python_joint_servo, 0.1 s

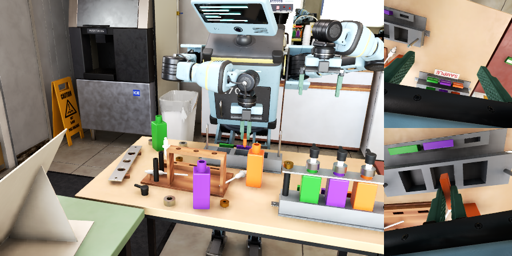R joints 124 3 -95 83 97 -86 75, 484 58 121, -1 0 -100, -9 100 0, 11. L joints 143 58 -87 109 -69 108 -125, 441 300 293, 0 0 -100, 0 100 0, 110. Torso joints 384. Base. Camera 1664 152 576, -91 -23 -34, -24 97 0
right.servo_j([2.170, 0.051, -1.652, 1.448, 1.687, -1.507, 1.304])
right.gripper.move(0.011)
left.servo_j([2.489, 1.017, -1.516, 1.907, -1.211, 1.880, -2.188])
left.gripper.move(0.110)
torso.move(0.384)
base.move(0.000, 0.000, 0.000)

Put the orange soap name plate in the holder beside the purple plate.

right.servo_j([2.153, 0.016, -1.625, 1.477, 1.671, -1.519, 1.048])
right.gripper.move(0.000)
left.servo_j([2.488, 1.017, -1.517, 1.907, -1.212, 1.879, -2.188])
